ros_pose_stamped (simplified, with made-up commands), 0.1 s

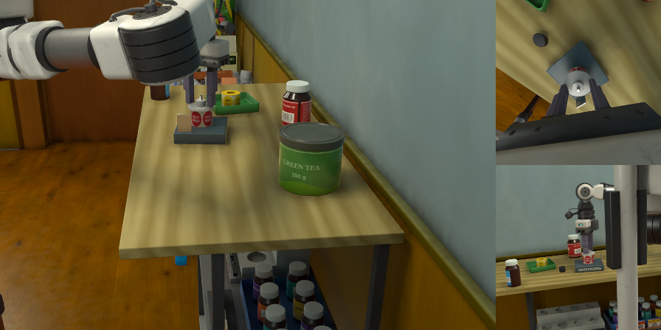R 600 60 80, 0 1 -100, 72 -69 0, 39. Base. Camera 348 -1009 394, 29 87 -39, 95 -31 1
pose: {position: {x: 0.5996, y: 0.0600, z: 0.0805}, orientation: {x: -0.919, y: -0.394, z: -0.002, w: 0.003}}
gripper: {position: 0.0392}
base: {forward: 0.0000, left: 0.0000, turn_left: 0.000}

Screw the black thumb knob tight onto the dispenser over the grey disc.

pose: {position: {x: 0.6007, y: 0.0652, z: 0.1025}, orientation: {x: -0.917, y: -0.398, z: -0.002, w: 0.003}}
base: {forward: -0.0001, left: 0.0000, turn_left: 0.000}
